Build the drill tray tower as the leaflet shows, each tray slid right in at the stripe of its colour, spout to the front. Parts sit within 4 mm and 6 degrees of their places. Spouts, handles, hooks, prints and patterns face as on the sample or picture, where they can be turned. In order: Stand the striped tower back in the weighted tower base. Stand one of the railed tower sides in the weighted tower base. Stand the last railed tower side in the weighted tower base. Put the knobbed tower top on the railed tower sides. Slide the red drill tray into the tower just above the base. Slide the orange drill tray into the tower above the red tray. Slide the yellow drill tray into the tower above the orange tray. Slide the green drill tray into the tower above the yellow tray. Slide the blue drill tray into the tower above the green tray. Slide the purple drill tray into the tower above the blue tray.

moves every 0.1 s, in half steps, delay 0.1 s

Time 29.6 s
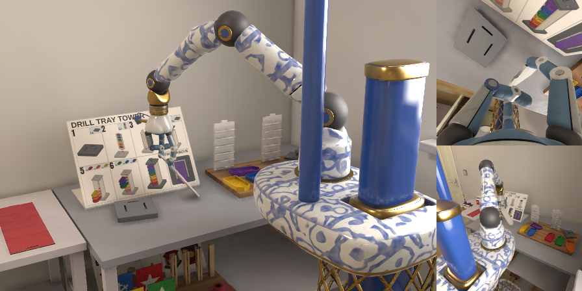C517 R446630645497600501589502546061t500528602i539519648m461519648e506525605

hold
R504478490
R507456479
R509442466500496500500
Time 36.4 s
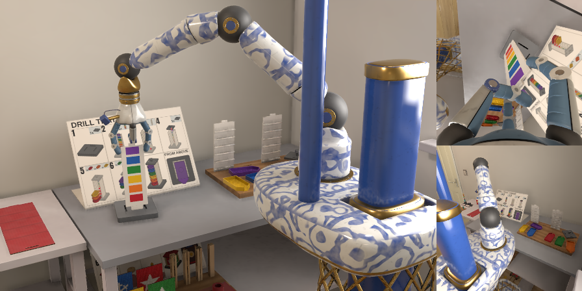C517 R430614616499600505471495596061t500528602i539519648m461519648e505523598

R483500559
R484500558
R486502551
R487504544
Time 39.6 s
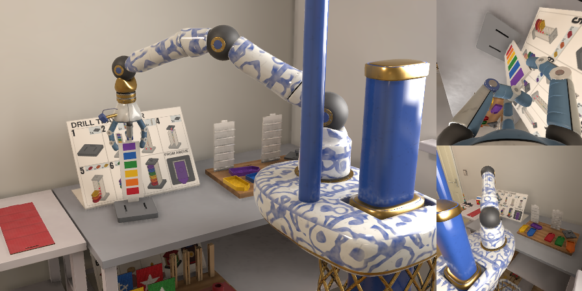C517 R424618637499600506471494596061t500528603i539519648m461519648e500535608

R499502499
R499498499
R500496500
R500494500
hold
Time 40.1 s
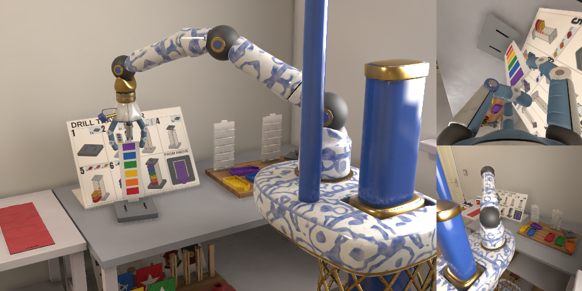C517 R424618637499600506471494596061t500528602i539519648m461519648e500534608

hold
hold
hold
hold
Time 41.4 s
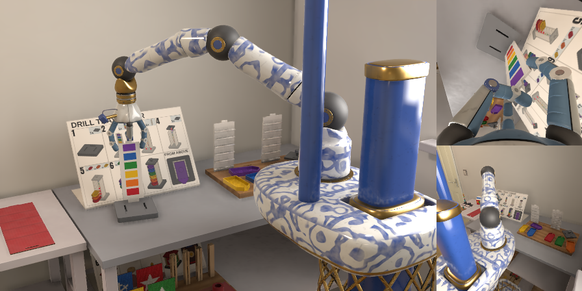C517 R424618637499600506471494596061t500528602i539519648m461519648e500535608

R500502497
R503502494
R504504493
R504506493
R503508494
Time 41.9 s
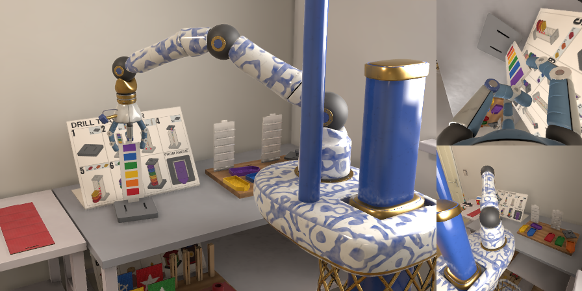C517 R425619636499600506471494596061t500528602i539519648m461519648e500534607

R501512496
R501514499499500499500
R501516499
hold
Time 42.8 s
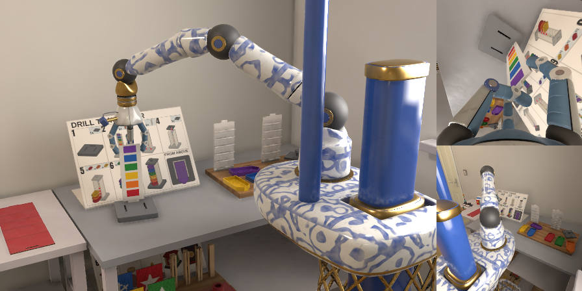C517 R425620635499600506471494596061t500528602i539519648m461519648e500534607

R500516500
R500518500
R501518501
R501518501
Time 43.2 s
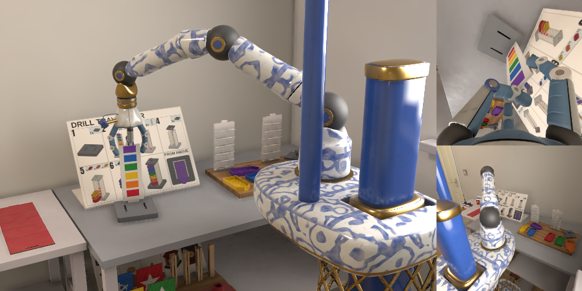C517 R425622636499600506471494596061t500528602i539519648m461519648e499535607

R501518499
Rt500500501
Rt500500503
Rt500500504
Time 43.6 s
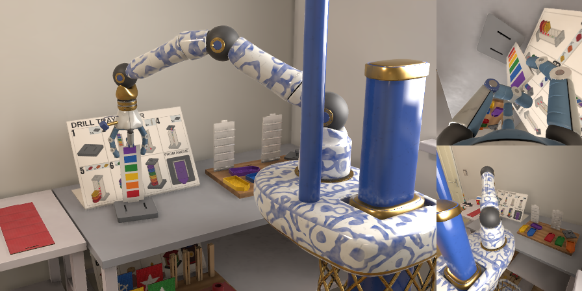C517 R425623635499600506471494596061t500529601i539519648m461519648e499535607

Rt500499505
R500510500t500498506
R500514500t500497506
R501518501
R501520501
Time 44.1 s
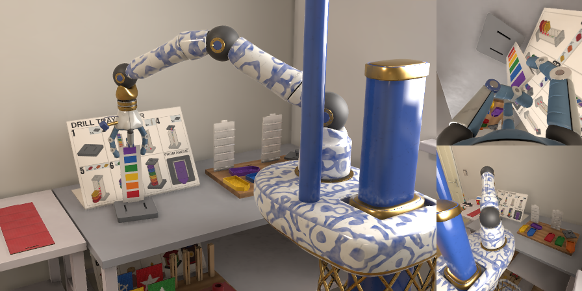C517 R425624636499600506471494596061t500529602i539519648m461519648e499535607

R500522500
hold
R501520499
Rt500499506
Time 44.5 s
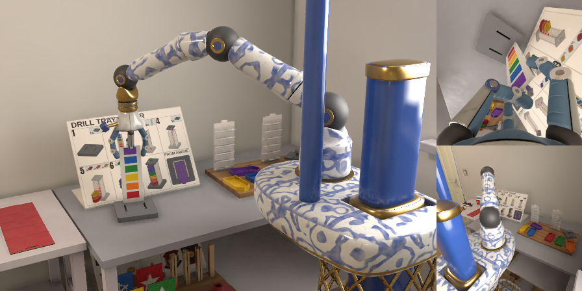C517 R425624636498600506471493596061t500529599i539519648m461519648e499535607

Rt500498507
R501516499t500497508
R501508499t500495511
R500500497t500494514
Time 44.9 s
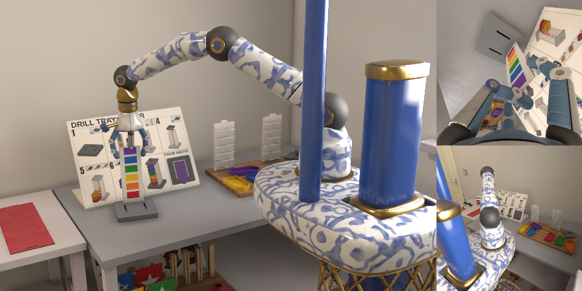C517 R425624636498600506471493596061t500529600i539519648m461519648e499535607

R500498497t500493516
R503496497
R501498499t500502500
Rt500503496
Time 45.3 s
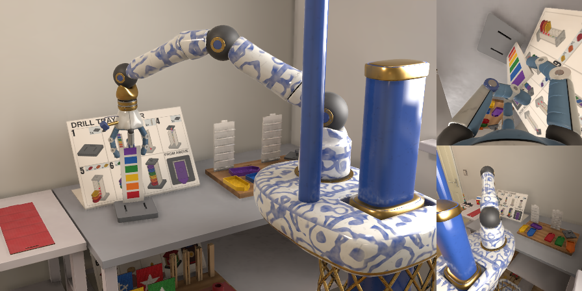C517 R425623635499600506471494596060t500527605i540519648m461519648e499535607

Rt500503491
Rt500502492
Rt500500499i509505500m491505500
Rt500499504i516509499m484509499
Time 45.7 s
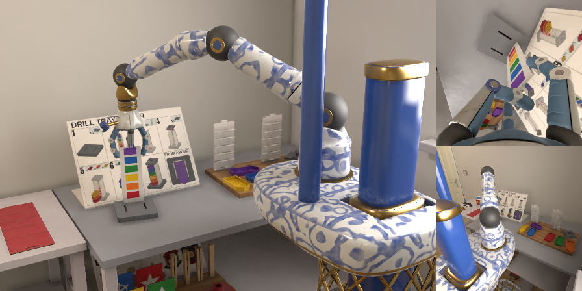C517 R425623635499600505471495596062t500530597i540519648m461519648e499535607

Rt500498505i520511499m480511499
Ri510507498m490507498
Ri498501499m502501499
Rt500500501i492498500m508498500
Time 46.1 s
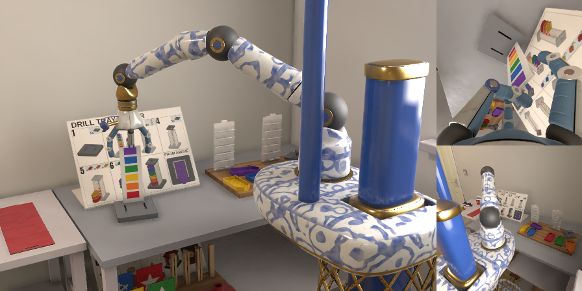C517 R425623635499600505471495596085t500528602i555529647m445529647e499535607

Ri493498500m507498500
Ri495499500
Rt500498498
Rt500495502m501500500
Rt500494502
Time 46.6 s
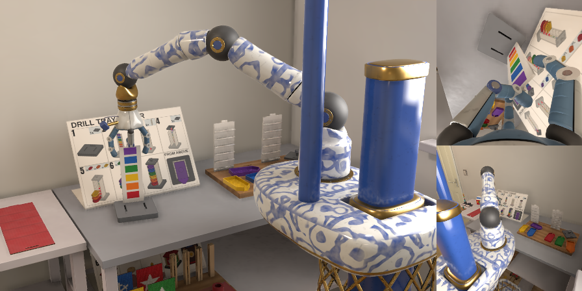C517 R425623635499600505471495596075t500528601i548527647m452527647e499535607

Rt500499496
Rt500502495
R500496500t500503496
R500482500
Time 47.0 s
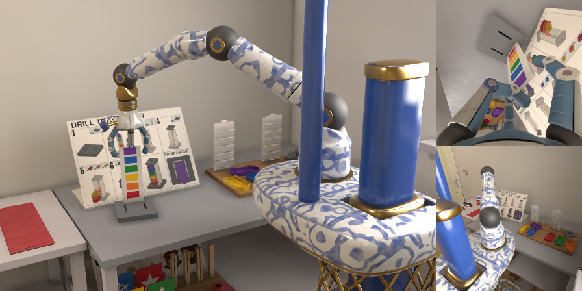C517 R425623635499600505471495596074t500526599i547527647m452527647e499535607

R501464499t500501501
R501454499t500501501
R500452500t500501502
R500454500
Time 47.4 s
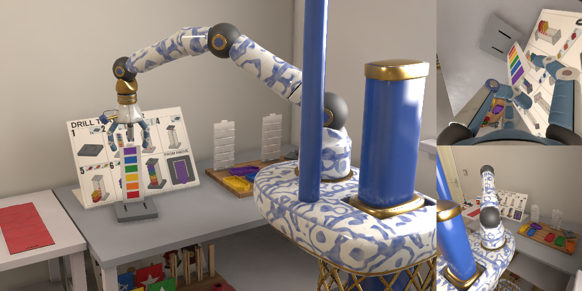C517 R425616635499600505471495596075t500527599i547527647m452527647e501532607

R500456500t500501502
R500474500t500501502
R500490500
hold
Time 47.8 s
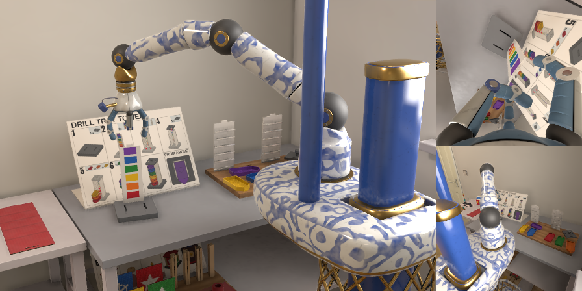C517 R425609635499600505471495596076t500528602i547527647m452527647e502531606

hold
R527500527500498500500t500472533i495498499m504498499
R552500555500496500500t500447545i491495500m509495500
R570498574500496500500t500451537i490494500m510495500
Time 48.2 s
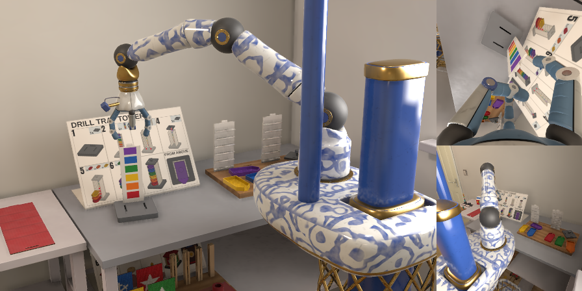C517 R428609639499600505470495595065t500517621i545526646m454526647e503530607

R573498577500496500500i489494500m511494500
R573498577500494500500i490494500m511494500
R575498578i489494500m511494500
R576500577500496500500i489494500m511494500
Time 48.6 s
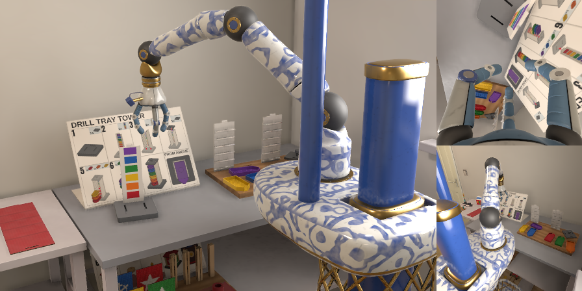C517 R446609657499600505467495594048t500476647i531518647m468518647e514521615

R576500577501494499500i489494500m511494500
R575498578501494499500t500507497i492496497m508495497
R575498578500496500500t500500499i499499500m502499500
R575500578500496500500t500502499i496498499m504498499
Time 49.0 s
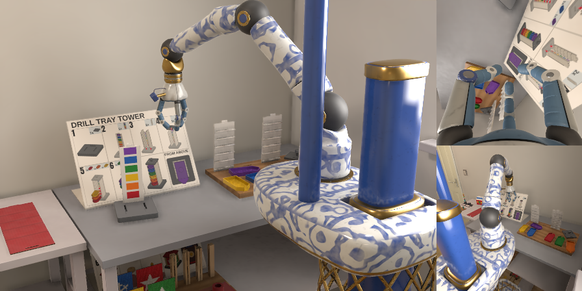C517 R461609673498600505463495593030t500480645i521512645m479512645e522518621

R575500578500496500500t500509496i486491494m515492494
R573498577501496499500t500498501i500500501m500500501
R573498577501496499500i503502502m497501502
R575498578500494500500
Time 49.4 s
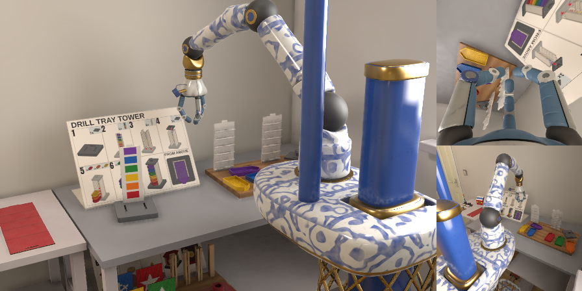C517 R477609689498600505460494592025t500479645i518510645m482510646e529518628

R575500578500494500500i503502501
R573500577501496499500m499501500
R569500573501496499500
R562498565500496500500
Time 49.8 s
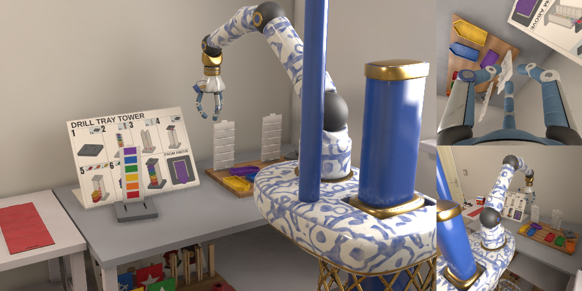C517 R492608705498600505457495590032t500476646i521512646m479512647e535521636

R553500554500496500500
R531500531
R510500510
hold
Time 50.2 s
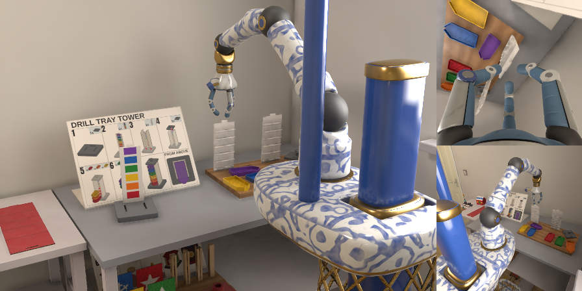C517 R499609713498600505455495589032t500476646i521512646m479512647e537523640

hold
R499516501
R497532500
R497540500
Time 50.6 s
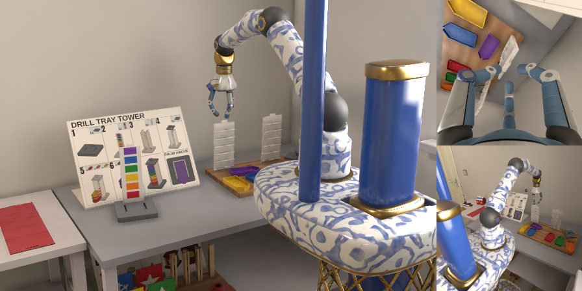C517 R499612713498600505455495589032t500476646i521512646m479512647e537525641

R499538501
R500534503
R500530503
R500518500
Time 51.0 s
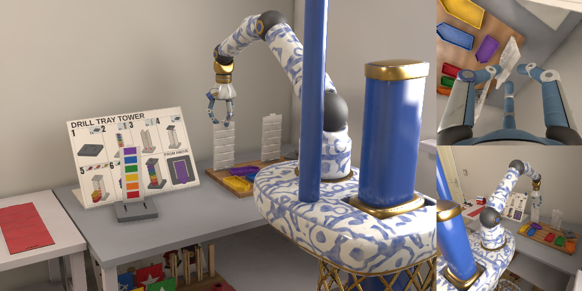C517 R498619713498600505455495589032t500476646i521512646m479512647e536527643

hold
R500500500
hold
Rt500502500i498499500m502499500
Rt500505500i496498500m504498500
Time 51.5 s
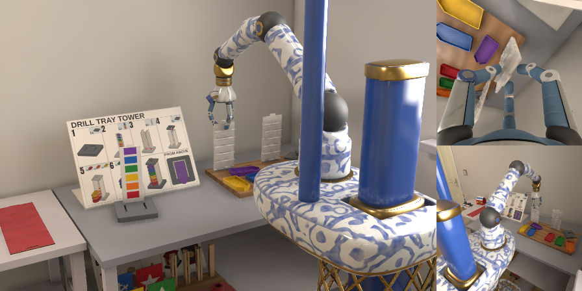C517 R498620713498600505455495589032t500476646i521512646m479512647e536527643

hold
Rt500505500i496497500m504497500
Rt500505500i496497500m504497500
Rt500505500i496497500m504497500
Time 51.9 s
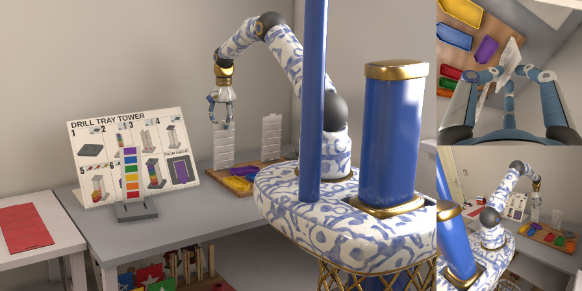C517 R498620713498600505455495589021t500482646i517510647m483509647e536527643

Rt500505500i496498500m505498500
Rt500505500i495498500m505498500
Rt500505500i495498500m505498500
Rt500503500i495497500m505497500
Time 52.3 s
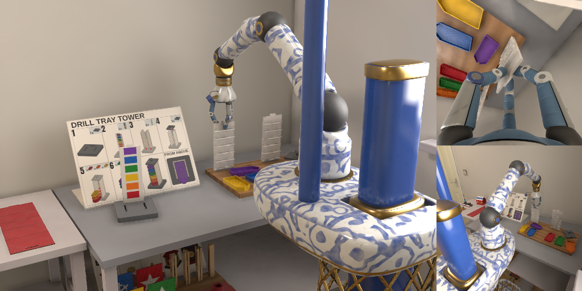C517 R498620713498600505455495589012t500487647i513507647m488507647e536527643

Rt500499500i495497500m500499500
Ri495496499
Ri494496499
Rt500509496i491494494m510494495
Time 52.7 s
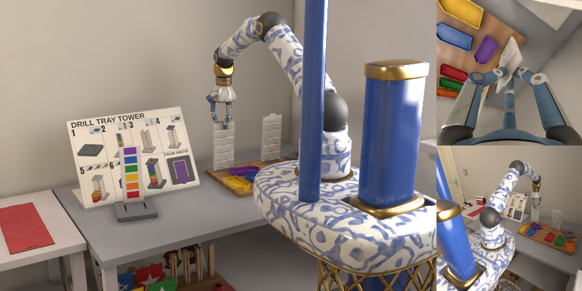C517 R498620713498600505455495589008t500487647i508506648m490506647e536527643

Rt500521489i479487483m524486484
Rt500530480i469481469m534480470
Rt500531478i468480466m533480467
Rt500530479
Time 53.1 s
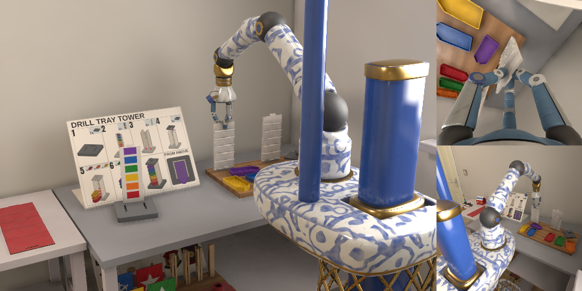C517 R498620713498600505455495589000t500490646i504504645m494504645e536527643

R500498500
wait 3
R501476499
R499454493501498501500
R485448470500492500500
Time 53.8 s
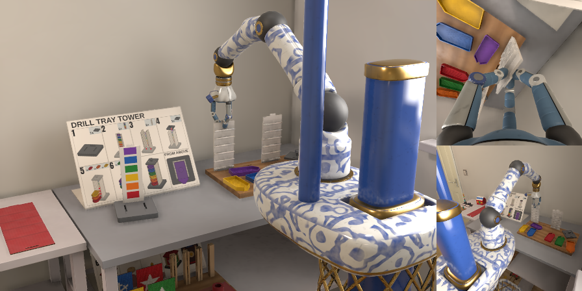C517 R498619713498600505455495589000t500490646i504505645m494505645e536527643

R466456443499484499500i469480467
R452468421500476497500
R445476408500470497500
R443482402499468499500
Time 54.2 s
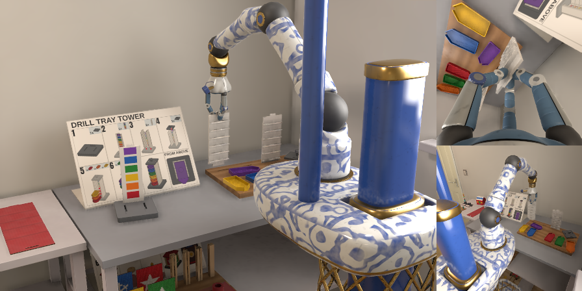C517 R492610703498600505446494584000t500490646i504505645m494505645e536519635

R440482402499468499500
R438482403499470499500
R440482402497470497500
R441484404497470497500
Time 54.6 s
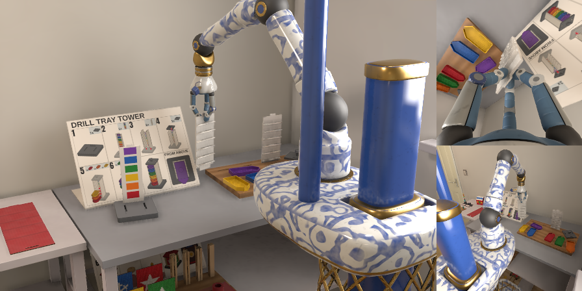C517 R478605680498600505426495568000t500490646i504505645m494505645e533512623

R441484404499470499500
R440482402499468499500
R440482402499468499500
R441484404497470497500
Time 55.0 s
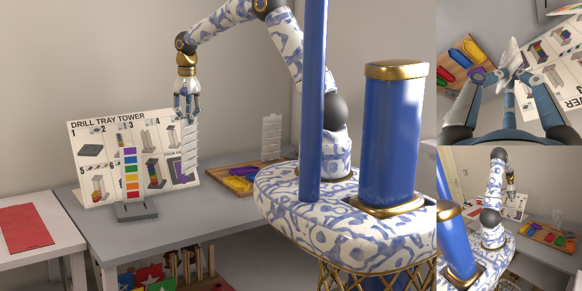C517 R467602662499600504414497552000t500490646i504505645m494505645e531510617

R441484404497470497500
R438484403499470499500
R438486403499468499500
R440490402499468499500
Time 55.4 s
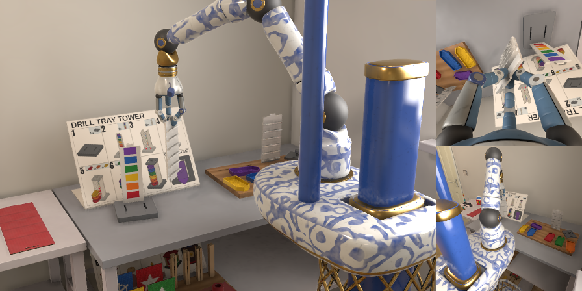C517 R455599642500600503405499532000t500490646i504505645m494505645e527510611

R438494403497470500500
R438500403497470500500
R437510408499470499500
R433528423500468500500
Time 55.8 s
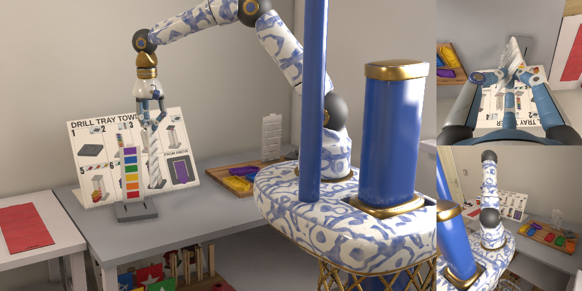C517 R440598619500600502400500507000t500490646i504505645m494505645e516515605

R430544452499466501500
R432554502497466500500
R437554551497468500500
R450546572499474501500
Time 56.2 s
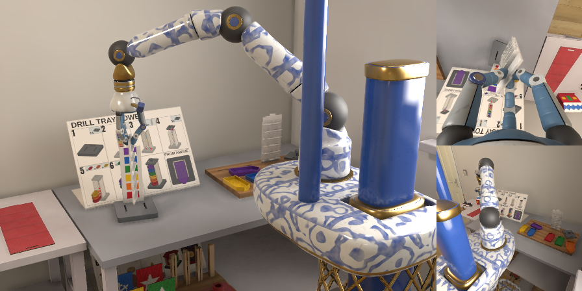C517 R426607613501600501401501483000t500490646i504505645m494505645e503529607

R464534566499480501500
R483516540
R494506517501496501500
hold
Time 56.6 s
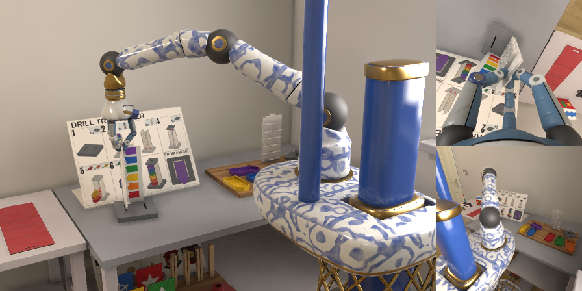C517 R420613623501600500404501471000t500490646i504505645m494505645e499538611

R501498501
hold
hold
hold
